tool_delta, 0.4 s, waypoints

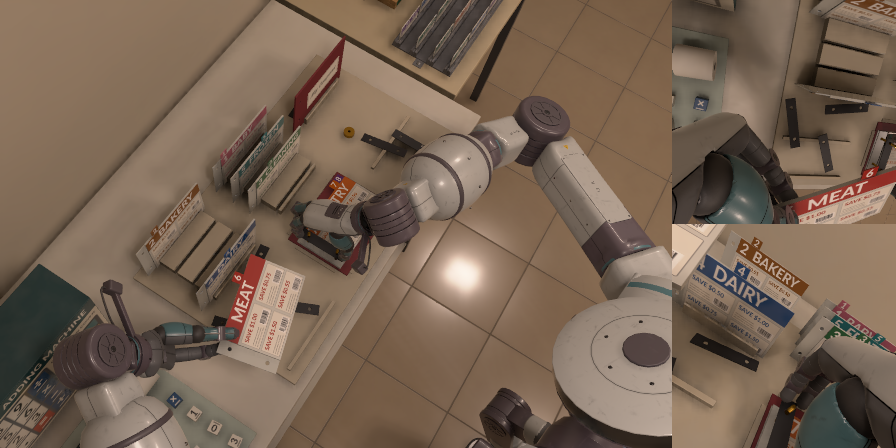R 87 1323 559, 0 100 0, -84 1 54, 83, tips 21 6 153, 30 108 154, 5 112 154. L -86 1173 315, 94 23 24, 25 -97 -5, 0, tips 22 -48 153, 30 -68 154, 6 -68 154. Base. Camera 1386, 8 91 41, 100 -9 0

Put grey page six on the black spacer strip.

R500500510500500500485t501513500i500491500m500496500 L500500500500500500500t501489496i499507498m500505498 B500500500
